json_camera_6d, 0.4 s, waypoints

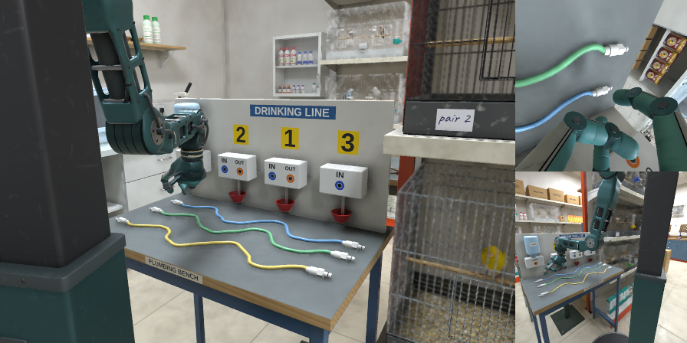R -232 60 1077, -38 58 72, -43 -80 42, 37, tips 0 30 107, 22 13 152, -22 13 152. Base. Camera 1236, -2 -97 -24
{"arm": {"position": [-0.232, 0.060, 1.077], "rotation": [-0.819, 0.149, -0.554, -0.429, -0.801, 0.419], "gripper": 0.037, "thumb": [0.000, 0.030, 0.107], "index": [0.022, 0.013, 0.152], "middle": [-0.022, 0.013, 0.152]}, "base": [0.000, 0.000, 0.000]}

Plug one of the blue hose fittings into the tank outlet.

{"arm": {"position": [-0.247, 0.072, 1.113], "rotation": [-0.574, 0.203, -0.793, -0.606, -0.757, 0.245], "gripper": 0.037, "thumb": [0.000, 0.030, 0.107], "index": [0.022, 0.013, 0.153], "middle": [-0.022, 0.013, 0.153]}, "base": [0.000, 0.000, 0.000]}
